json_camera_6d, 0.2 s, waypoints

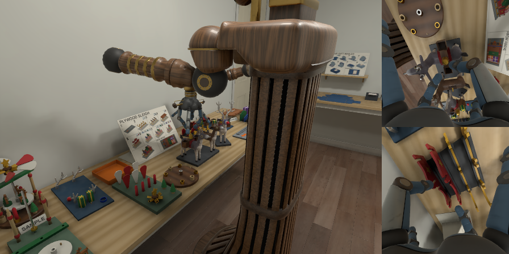R -5 -51 1813, -10 90 42, -21 40 -89, 86, tips 0 -53 179, 146 0 157, 0 52 179, -146 0 157. L -3 -7 1356, 1 94 35, -100 -2 10, 32, tips 0 26 179, 146 0 158, 0 -26 179, -142 0 161. Base. Camera 711, -2 -93 -35
{"right": {"position": [-0.005, -0.051, 1.813], "rotation": [0.973, 0.175, -0.153, -0.212, 0.396, -0.893], "gripper": 0.086, "thumb": [0.000, -0.053, 0.179], "index": [0.146, 0.000, 0.157], "middle": [0.000, 0.052, 0.179], "ring": [-0.146, 0.000, 0.157]}, "left": {"position": [-0.003, -0.007, 1.356], "rotation": [-0.097, 0.350, -0.932, -0.995, -0.022, 0.095], "gripper": 0.032, "thumb": [0.000, 0.026, 0.179], "index": [0.146, 0.000, 0.158], "middle": [0.000, -0.026, 0.179], "ring": [-0.142, 0.000, 0.161]}, "base": [0.000, 0.000, 0.000]}

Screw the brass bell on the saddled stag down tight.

{"right": {"position": [-0.005, -0.051, 1.814], "rotation": [0.973, 0.174, -0.153, -0.212, 0.397, -0.893], "gripper": 0.087, "thumb": [0.000, -0.053, 0.179], "index": [0.146, 0.000, 0.157], "middle": [0.000, 0.053, 0.179], "ring": [-0.146, 0.000, 0.157]}, "left": {"position": [-0.003, -0.010, 1.356], "rotation": [0.207, 0.338, -0.918, -0.978, 0.085, -0.189], "gripper": 0.033, "thumb": [0.000, 0.026, 0.179], "index": [0.145, 0.000, 0.158], "middle": [0.000, -0.026, 0.179], "ring": [-0.145, 0.000, 0.158]}, "base": [0.000, 0.000, 0.000]}
